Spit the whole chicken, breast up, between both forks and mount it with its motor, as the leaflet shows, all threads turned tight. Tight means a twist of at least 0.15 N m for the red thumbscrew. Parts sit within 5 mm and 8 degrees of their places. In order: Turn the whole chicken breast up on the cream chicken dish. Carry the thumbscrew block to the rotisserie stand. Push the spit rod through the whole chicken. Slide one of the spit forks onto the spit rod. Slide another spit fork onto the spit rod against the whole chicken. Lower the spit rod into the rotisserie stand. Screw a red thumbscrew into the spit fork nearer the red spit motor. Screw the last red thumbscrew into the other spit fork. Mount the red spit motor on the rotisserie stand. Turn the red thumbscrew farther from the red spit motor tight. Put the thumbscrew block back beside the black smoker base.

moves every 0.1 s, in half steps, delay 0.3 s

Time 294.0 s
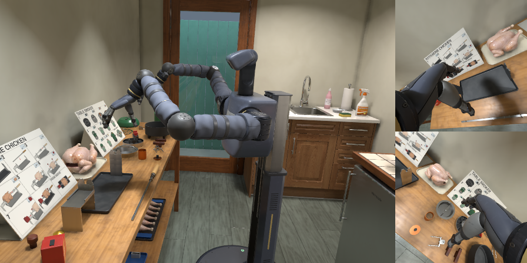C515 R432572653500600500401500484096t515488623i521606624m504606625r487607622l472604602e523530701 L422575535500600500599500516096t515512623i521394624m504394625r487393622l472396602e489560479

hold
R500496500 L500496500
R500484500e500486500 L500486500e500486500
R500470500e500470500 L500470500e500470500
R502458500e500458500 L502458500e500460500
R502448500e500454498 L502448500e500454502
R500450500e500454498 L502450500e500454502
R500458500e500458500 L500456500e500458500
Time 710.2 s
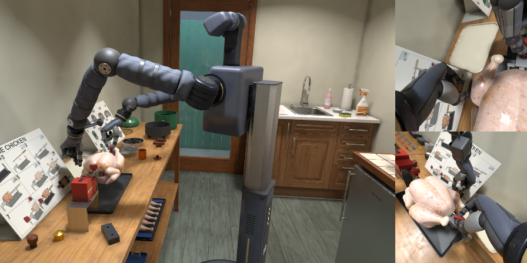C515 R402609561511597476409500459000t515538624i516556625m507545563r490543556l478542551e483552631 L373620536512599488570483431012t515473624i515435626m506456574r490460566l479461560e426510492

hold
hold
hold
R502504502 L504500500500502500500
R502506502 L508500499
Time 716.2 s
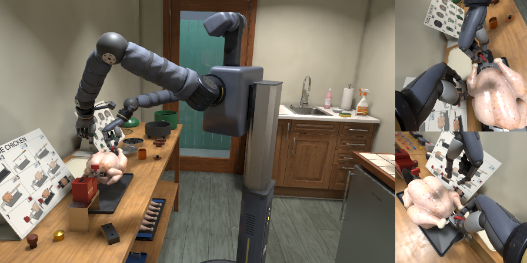C515 R404609561511597476409500459000t515538624i516556625m507545563r490543556l478542551e483552632 L391598537503599488534488407012t515472624i515435626m506456574r490460566l479461560e435499473

L589508505495566513500e509516475
L589512507493566513500
L591516505493564513500
L589518505493564513500
L583526504493560513500
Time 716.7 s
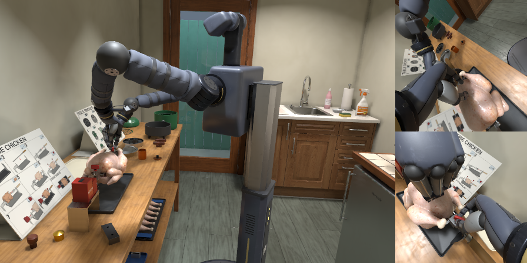C515 R404609561511597477409500459000t515538624i516556625m507545563r490543556l478542551e483552632 L415597537487599493472489404012t515472624i515435626m506456574r490460566l479461560e440506458

L557552502495542509500
L528576501498520504500e467526536
L510580499500508500500
L500568498
L492544499
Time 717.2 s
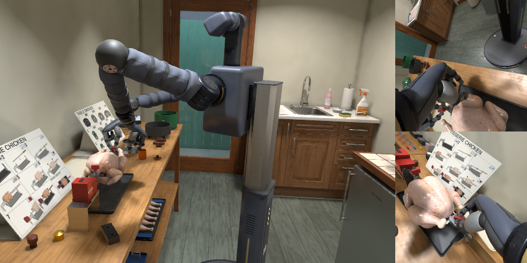C515 R404609561511597477409500459000t515538624i516556625m507545563r490543556l478542551e483552632 L435607538473596497432479430012t515472624i515435626m506456574r490460566l479461560e438504463

L486524499
L488510501
hold
hold
hold
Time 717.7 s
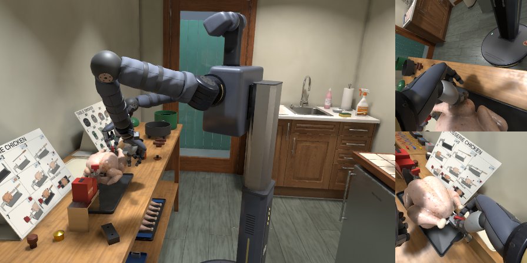C515 R404609561511597476409500459000t515538624i516556625m507545563r490543556l478542551e483552632 L433620538473596498430479431012t515472624i515435626m506456574r490460566l479461560e432512469

R500502500 L496500498
R500504500 L492500497500498500500
R498504500 L490500499
R498506500 L490500499
L490500501
L490500501
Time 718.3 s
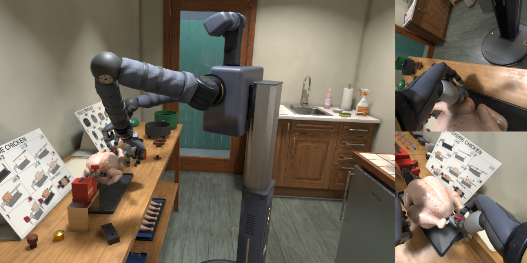C515 R404609561511597476409500459000t515538624i516556625m507545563r490543556l478542551e483552632 L432620538473596498431479431012t515472624i515435626m506456574r490460566l479461560e432513468

Lt497503500
Lt496504501
Lt496505501
Lt495506501
R498504500 L502500502t495506501
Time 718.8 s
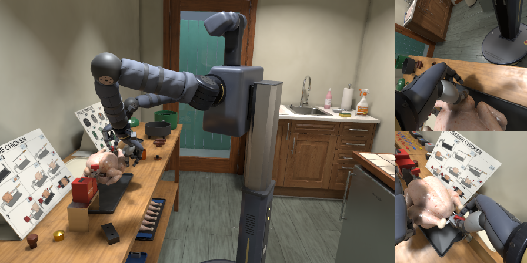C515 R403609561510597476409500459000t515538624i516556625m507545563r490543556l478542551e483553632 L431620538473596498431479430008t518469624i515435626m506456574r490460566l479461560e432514468

R498502500 L508500501t495507501
R500500502 L512500501t495506500
L514500501
L510500501t499501500
R500500500 Lt502497500
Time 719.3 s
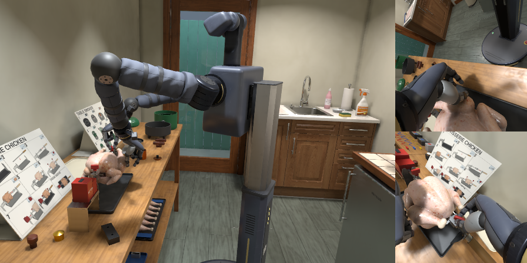C515 R403609561511597476409500459000t515538624i516556625m507545563r490543556l478542551e483553631 L431620538473596498431479430011t515472625i515435626m506456574r490460566l479461560e432513468

L502500500t503496500
L502500500t503497500
Rt502511496i503486495
hold
hold
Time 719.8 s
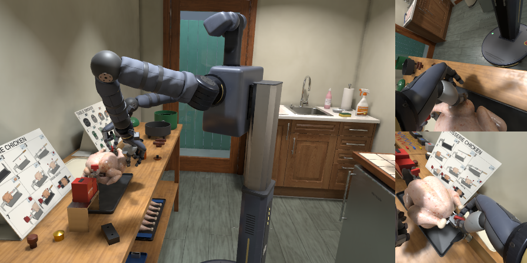C515 R403609561511597476409500459000t515538624i516556625m507545563r490543556l478542551e483552631 L433620538473596498431479431013t513474625i515435626m506456574r490460566l479461560e432512469

L496500500498500500500
R500502500 L490500501
R500504500 L488500501
R500504500 L490500499
L490500499
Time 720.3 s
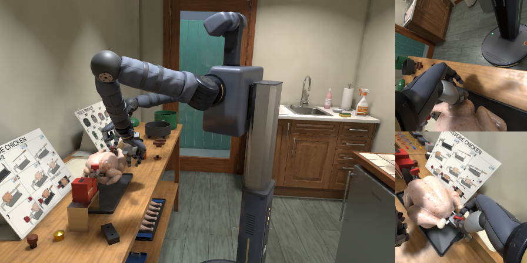C515 R403609561511597477409500459000t516538624i518556625m507545563r490543556l478542551e483552632 L433620538473596497431479431012t515472625i515435626m506456574r490460566l479461560e432512469

R500504500 L490500499
R498504500
L494500501t498503500
hold
Lt497505500
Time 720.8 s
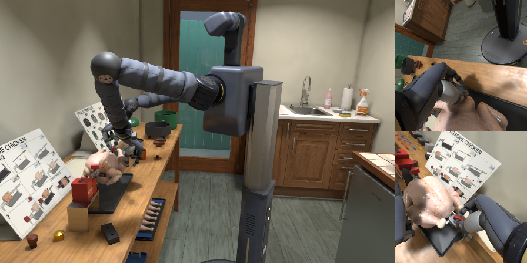C515 R403609561510597476409500459000t516538624i518556625m507545563r490543556l478542551e483553631 L431620538473596497431479431009t516470624i515435626m506456574r490460566l479461560e432513469

R500502500 L502500502t497505501
L510500501t497506501
R500500500 L514500501t497505501
R500498500 L514500501
L512500501t500499500
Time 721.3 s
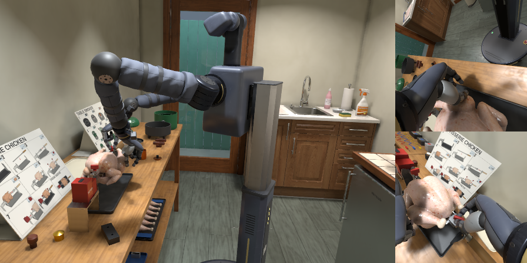C515 R403609561511597476409500459000t516538624i518556625m507545563r490543556l478542551e483553631 L431620538473596497431479431010t516471624i515435626m506456574r490460566l479461560e432513469

Lt501497500
hold
hold
Rt501506499i500493498
Rt501500500i500499500
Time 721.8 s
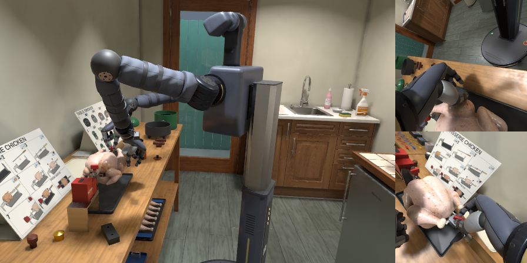C515 R403609561511597476409500459000t516538624i518556625m507545563r490543556l478542551e483553631 L433620538473596497431479431013t514474625i515435626m506456574r490460566l479461560e432511470

Rt500499500i500501500
Rt500497500i500503500
Rt500497500i500504500
Rt500495500i500506500m500499503r500499502l500499501
Rt499496500i498504500m500499507r500497503l501497503
Rt499497500m500498507r500498506l500499504
Rm500500506r500499504l500499503
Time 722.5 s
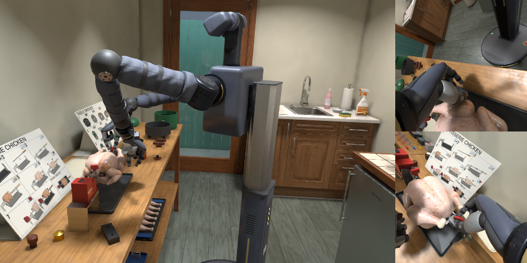C515 R403609561511597476409500459004t516534624i518560626m507545563r490543556l478542551e483552631 L433620538473596497431479431011t514472625i515435626m506456574r490460566l479461560e432511470

Ri499501500m500500505l501500506
Rt500499500m500500502r500500502
Rm500500502r500500502
Rr500500502
Rr500500502
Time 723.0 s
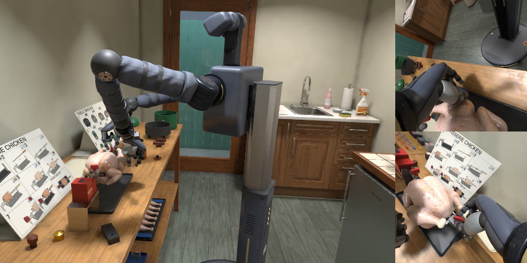C515 R403609561511597476409500459008t515531624i515564626m507543573r490540562l479539557e483553631 L433620538473596497431479431011t514472625i515435626m506456574r490460566l479461560e432511470

Rr500500502
Rr500500502
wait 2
L520480500e507486493
L538464494500494500500
L533468470504474496500
L521482446507452491500
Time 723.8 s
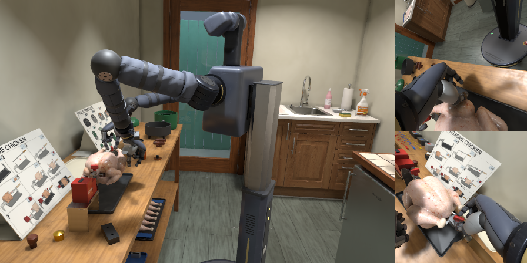C515 R403609561511597476409500459009t515530624i515564626m507543574r490540566l479540559e483553631 L434620538473596497431479431011t514472625i515435626m506456574r490460566l479461560e432511470

L509492431509440491500
L505498427511436491500
L503500427511436489500
L503500427509436489500
L503500427507434489500
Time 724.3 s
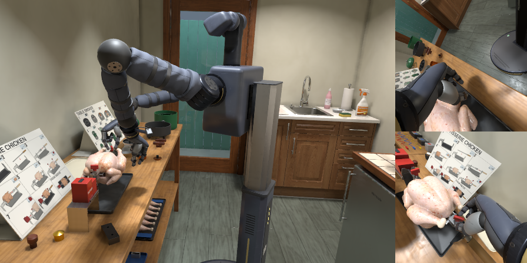C515 R403609561511597476409500459009t515530624i515564626m507543574r490540566l479540559e483552631 L440614525481598494461487409011t514472625i515435626m506456574r490460566l479461560e441504458

L502500425507434489500
L500502424507436491500
L500502424507436491500
L498504426505436491500e535478490
L497506430503436494500e511472511
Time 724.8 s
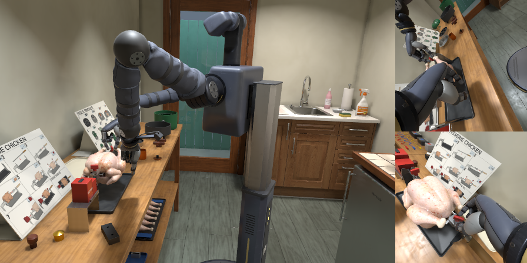C515 R403609561511597476409500459009t515530624i515564626m507543574r490540566l479540559e483552631 L441614506494600496520498402011t514472625i515435626m506456574r490460566l479461560e457499444

L493506436501434494500e492474521
L490508443499434494500
L488512441496436496500
L488512441496436496500
L490510443498434496500e485498512
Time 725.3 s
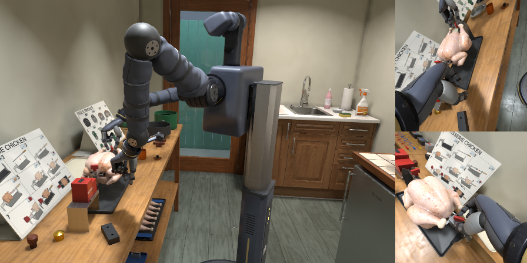C515 R403609561511597476409500459009t515530624i515564626m507543574r490540566l479540559e483552631 L439615488502600501574499433011t514472625i515435626m506456574r490460566l479461560e465494441

L490510445498434496500e483502512
L488510445498434496500e494506501
L488510445498434496500e501510492
L490510445498434496500e505512487
L490512445498436496500e505514487
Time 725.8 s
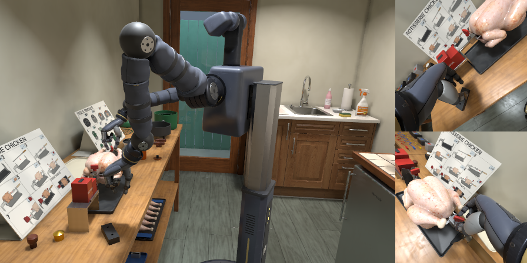C515 R403609561511597477409500459009t515530624i515564626m507543574r490540566l479540559e483552631 L436618472506600501599495489011t514472625i515435626m506456574r490460566l479461560e461493444

L491518451500442496500e497518492
L492524461500452496500
L496534476498472498500
L497540490498488500500
L500528498
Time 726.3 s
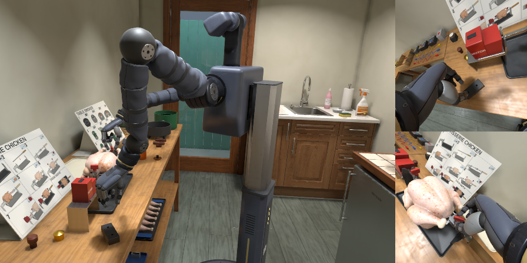C515 R403609561511597477409500459009t515530624i515564626m507543574r490540566l479540559e483553631 L433622458507600505588491546011t514472625i515435626m506456574r490460566l479461560e462497441

L502510500
hold
L500498502
hold
hold
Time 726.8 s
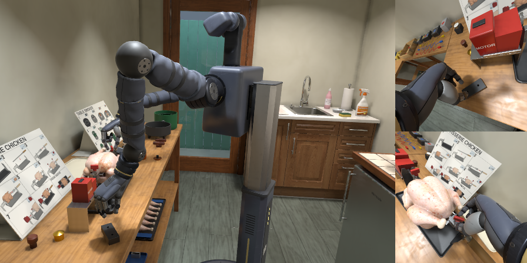C515 R403609561511597477409500459009t515530624i515564626m507543574r490540566l479540559e483553631 L432629455508600505584491554011t514472625i515435626m506456574r490460566l479461560e460505438

hold
Lt500504501i500493501m500500504
Lt500516502i499480502m499496521
Lt500530501i505469501m498474543
Lt501534498i506469497m497447544
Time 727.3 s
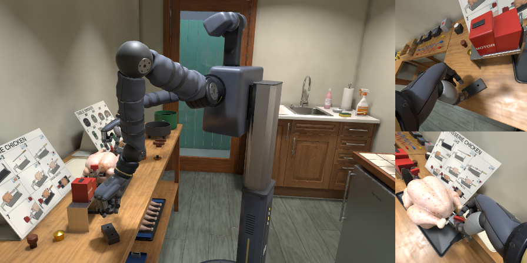C515 R403609561511597477409500459009t515530624i515564626m507543574r490540566l479540559e483553631 L432629455508600505584491554012t514472625i515435626m506456574r490460566l479461560e460505438

Lt501525496i506479496m501446527
Li505490497m502466507
Lm502484500
hold
R500498502 L500502500t500497501i501502500m501505500
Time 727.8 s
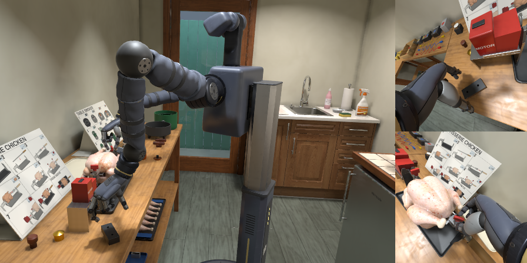C515 R403609561511597476409500459009t515530624i515564626m507543574r490540566l479540559e483553631 L432629456507600505584491554094t515510624i521398625m505404626r490460566l479461560e460505438

R500490502 L500512500t500488502i501509500m500511500
R498480504 L500524502500498500500t500489501m500511500
R497472506 L500530502t500488500i500506499m500512500
R497466508 L500532500500498500500t500491500i500507499m500512500
R497462510 L500530500t500489500i500510500m500510500
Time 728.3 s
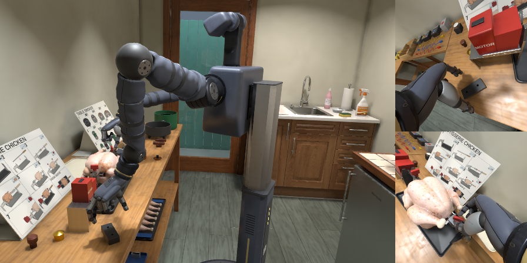C515 R403608561511597476409500459009t515530624i515564626m507543574r490540566l479540559e483552631 L432631456507600505584491554085t515505625i524405627m506404625r490460566l479461560e460507438

R497460510e497472506 L500530502500498500500t500495500i500509500m500505500
R497462508 L500530500t500497500i500504500m500503500
R495462509 L500532500t500497500i500502500m500501500
R495466509 L500530500t499500500i500500499
R497468508 L500526500t500492499i500504499m500505499r500500499l500500499
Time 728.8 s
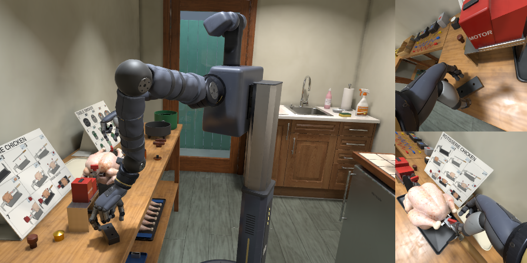C515 R402598564511597477409500459009t515530624i515564626m507543574r490540566l479540559e483547633 L432639456508600505583491556058t515491625i524418626m506418626r490460566l479461560e460517434

R499474508 L500522500t500498500i500501500m500500499r499500500l501500500
R499480506 L500516502t501493499i500503500m500503499r500500499l500500499
R498488502 L500510502t500502500i500498500m500497500r500500501l500500501
R500494500 Lm500498501l500500501
R500498500 Ll501500500
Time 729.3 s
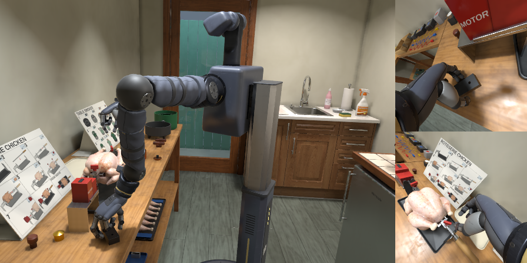C515 R401590566511597477409500459009t515530624i515564626m507543574r490540566l479540559e483543635 L432647456508600505583491556051t515486624i524420625m506420625r490460566l479461559e461526432

hold
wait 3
Lt500495500i500504500m500505499
Lt500494500i500505500
Li500505500m500505500
Lt500496500i500505500m500504500
